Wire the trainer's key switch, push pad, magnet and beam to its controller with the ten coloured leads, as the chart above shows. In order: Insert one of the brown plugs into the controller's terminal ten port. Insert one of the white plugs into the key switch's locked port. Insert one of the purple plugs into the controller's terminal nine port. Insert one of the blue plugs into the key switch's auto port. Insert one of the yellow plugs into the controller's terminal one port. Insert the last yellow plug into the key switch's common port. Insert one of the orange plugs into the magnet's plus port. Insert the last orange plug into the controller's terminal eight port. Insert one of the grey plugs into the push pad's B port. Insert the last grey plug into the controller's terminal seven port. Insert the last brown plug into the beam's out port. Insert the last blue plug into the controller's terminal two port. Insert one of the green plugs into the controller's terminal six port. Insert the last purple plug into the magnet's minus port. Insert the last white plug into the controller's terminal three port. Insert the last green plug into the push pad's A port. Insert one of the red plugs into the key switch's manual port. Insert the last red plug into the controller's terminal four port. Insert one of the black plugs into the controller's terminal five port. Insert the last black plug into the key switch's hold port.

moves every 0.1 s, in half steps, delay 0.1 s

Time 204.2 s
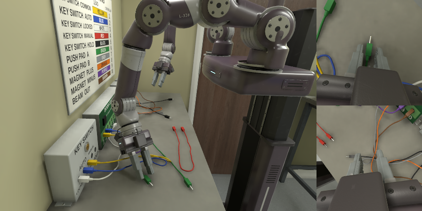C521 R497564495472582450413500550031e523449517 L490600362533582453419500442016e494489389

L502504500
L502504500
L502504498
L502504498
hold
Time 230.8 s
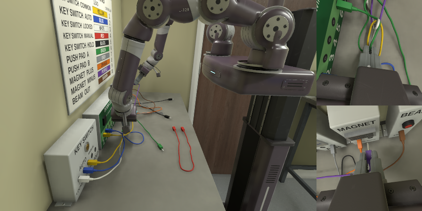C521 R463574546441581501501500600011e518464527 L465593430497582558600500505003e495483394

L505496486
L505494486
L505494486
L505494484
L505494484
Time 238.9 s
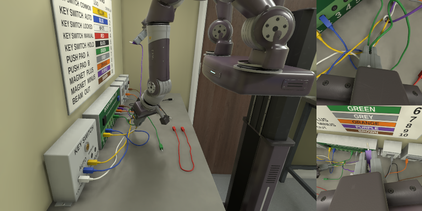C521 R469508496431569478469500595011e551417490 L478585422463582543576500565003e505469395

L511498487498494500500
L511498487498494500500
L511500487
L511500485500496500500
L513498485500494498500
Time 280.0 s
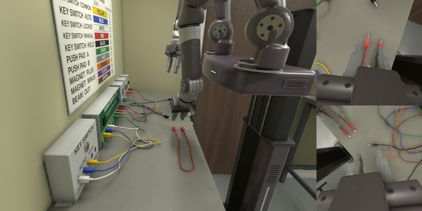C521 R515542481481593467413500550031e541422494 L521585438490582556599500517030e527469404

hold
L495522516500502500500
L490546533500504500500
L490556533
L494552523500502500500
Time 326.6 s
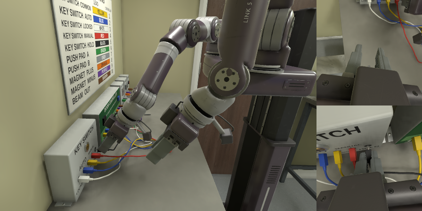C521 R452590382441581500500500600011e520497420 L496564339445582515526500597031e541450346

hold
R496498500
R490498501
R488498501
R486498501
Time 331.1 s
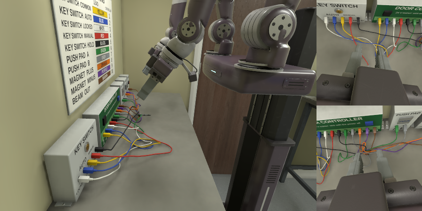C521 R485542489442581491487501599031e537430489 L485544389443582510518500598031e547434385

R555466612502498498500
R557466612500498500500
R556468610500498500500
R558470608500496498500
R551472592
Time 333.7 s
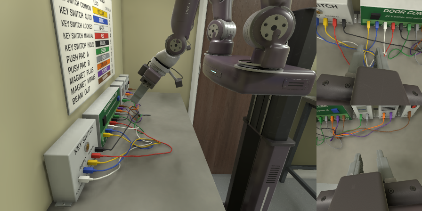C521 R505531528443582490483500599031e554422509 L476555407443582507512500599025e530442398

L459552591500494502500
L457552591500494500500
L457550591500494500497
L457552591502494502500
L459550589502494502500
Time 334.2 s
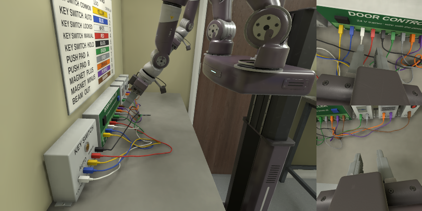C521 R505531528443582490483500599031e554422509 L465569432443582502505501600022e519457418

L466544579502494502500
L475534562
L486516533500498502500
L495502510
hold
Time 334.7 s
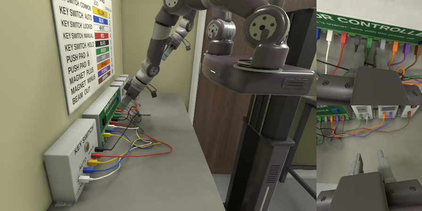C521 R505531528444582490483501599031e554422509 L457579450443582500500501600022e515471431

L502498498
hold
hold
L500498498
hold
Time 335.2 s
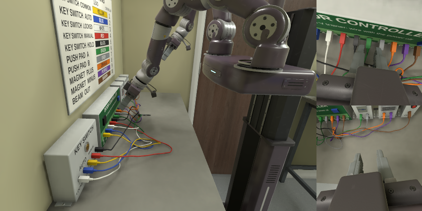C521 R505531528444582490483501599031e554422509 L456579451442582500501501600022e515471431

hold
hold
L492512497502500500500
L482526497
L480534498
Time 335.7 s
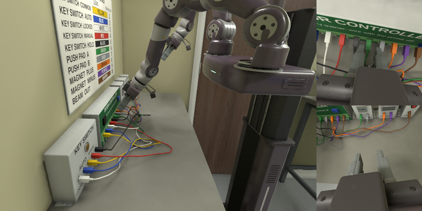C521 R505531528443582490483501599031e554422509 L455581450443582500500500600022e514472431

L484536497
L490534497
L496530496
L500518498
hold
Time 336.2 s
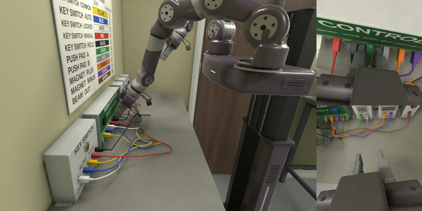C521 R505531528444582490483501599031e554422509 L451590450443582500500500600022e511482431

hold
hold
hold
L502498498500500500478
hold
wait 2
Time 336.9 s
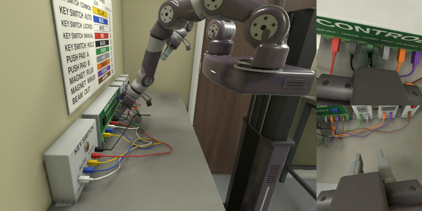C521 R505531528444582490483501599031e554422509 L451590450443582500501500600011e511483431

hold
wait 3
L504500496
hold
hold
hold
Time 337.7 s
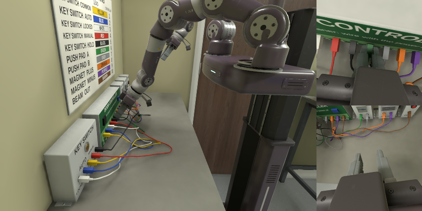C521 R505531528444582490483501599031e554422509 L451590450442582501501500600011e511483431

L498500496
L492500497
L486500497
L484500495
L482500495
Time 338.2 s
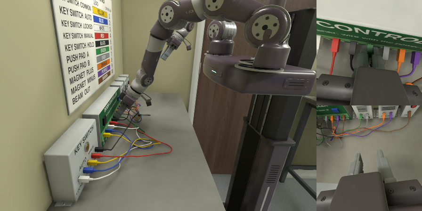C521 R506531528443582490483501599031e554422509 L451590450444583501501500600011e510483430

L480500496
L478500496
L476500496
hold
L474500496
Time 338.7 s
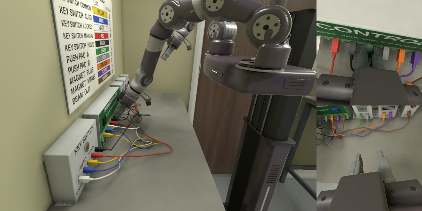C521 R506531528443582490483501599031e554422509 L451590450444583501501500600011e510483430

hold
hold
L486500495
L494500496500500506510
L496500496
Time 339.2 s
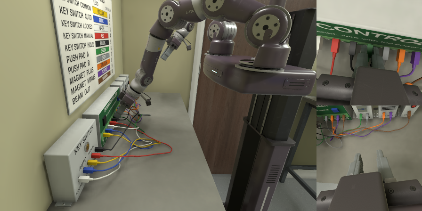C521 R506531528443582490483501599031e554422509 L451590450444583501501500600013e510483430

hold
L502498500500500500500
hold
L502498498
hold
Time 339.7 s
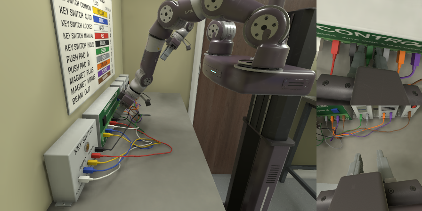C521 R505531528443582490483501599031e554422509 L450590450443582501501500600021e510483430

hold
L508496497
L514490499
L518470499
L522448498
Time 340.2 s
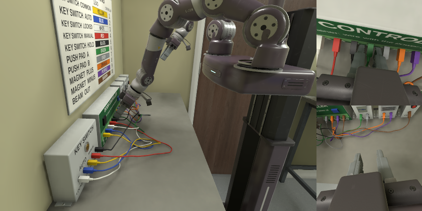C521 R505531528444582490483501599031e554422509 L452589450443582501501500600021e511482430

L531424492500502500500
L541412485500506500503
L552414472500510500500
L563422463500512500500
L569428457500514500500
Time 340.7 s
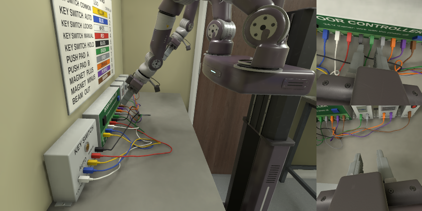C521 R505531528444582490483501599031e554422509 L464567445443582505508499600024e520458425

L571430455500516500505
L573432452498518498500
L571436455498516498500
L565442457500514500500
L555452464500512500500
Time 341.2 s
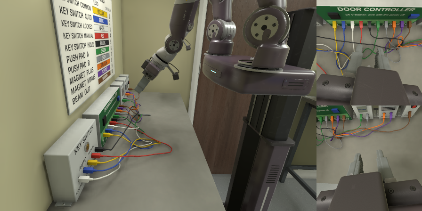C521 R505531528444582490483501598031e554422509 L480551435444582513522500598029e532442414

L532472476
L511490489
hold
hold
hold
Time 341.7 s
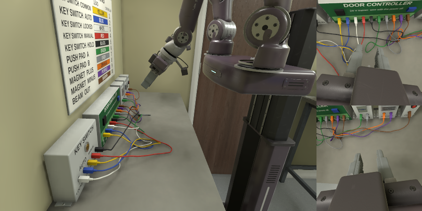C521 R505531528443582490483501599031e554422509 L486547431444582515525500597029e540436408

L502498498500502500500
L502498498
hold
hold
hold
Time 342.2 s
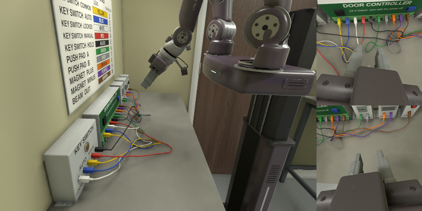C521 R505531528443582490483501599031e554422509 L486547431444582515526500596029e540436408

hold
hold
hold
hold
hold
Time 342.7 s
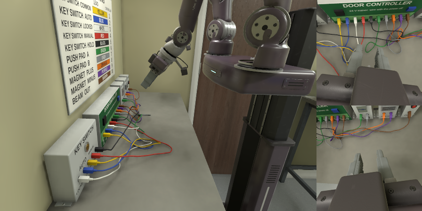C521 R505531528443582490483501599031e554422509 L486547432444582515526500597029e540436408

done
